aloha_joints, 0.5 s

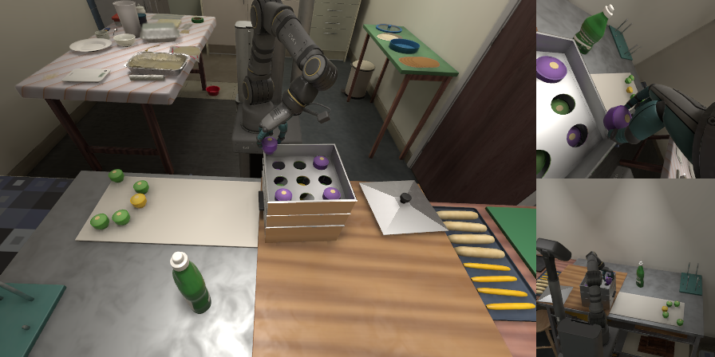R joints -25 6 0 97 -37 87 93, 425 49 1131, -15 -7 -99, 41 -91 0, 27, tips 13 12 105, 12 66 105, 5 38 54. Torso joints 580. Base. Camera 959 38 1554, -69 2 -73, -2 100 4
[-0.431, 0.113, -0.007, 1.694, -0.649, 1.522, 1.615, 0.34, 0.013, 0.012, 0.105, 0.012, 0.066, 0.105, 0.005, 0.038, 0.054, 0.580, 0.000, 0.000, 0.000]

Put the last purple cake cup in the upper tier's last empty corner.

[-0.474, 0.197, 0.028, 1.727, -0.623, 1.496, 1.766, 0.15, 0.012, 0.019, 0.104, 0.013, 0.059, 0.104, 0.005, 0.038, 0.054, 0.580, 0.000, 0.000, 0.000]
